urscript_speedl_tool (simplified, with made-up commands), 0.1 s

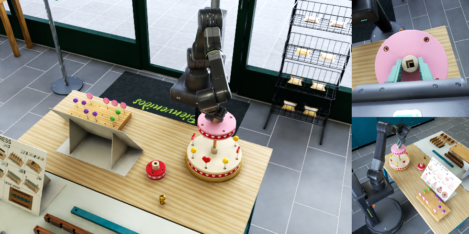R 179 1057 1218, 29 84 45, 84 0 -54, 33. Base. Camera 1346, -1 65 76, 100 1 0

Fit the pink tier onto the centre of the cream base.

speedl(in_tool([-0.014, 0.003, 0.020, 0.00, 0.00, 0.00]), a=5)
rq_move(201)
set_base([0.000, 0.000, 0.00])
